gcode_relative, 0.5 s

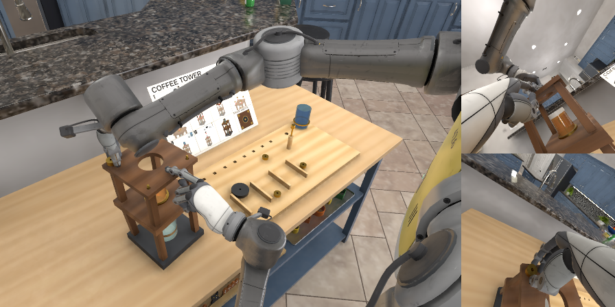R 729 129 321, 0 1 -100, 86 -50 -1, 14, tips 15 31 134, 26 64 135, 6 58 131, -11 43 68. L 570 92 251, 87 6 -49, -49 -5 -87, 0, tips 27 -85 102, 31 -119 131, 5 -44 70, -11 -40 63. Base. Camera 186 463 836, 42 -64 -65, -83 -56 2

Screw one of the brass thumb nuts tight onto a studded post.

T1 G91 G1 X1.6 Y-1.8 Z1.0 A0.3 B0.2 C41.2 S28.2
T1 M100 (thumb) -1.4 -4.9 0.7
T1 M100 (index) 0.3 3.5 0.0
T1 M100 (middle) 0.0 10.3 2.1
T1 M100 (ring) 0.0 0.0 2.0
T2 G91 G1 X0.2 Y-0.8 Z0.0
T2 M100 (index) 0.0 1.8 -0.6
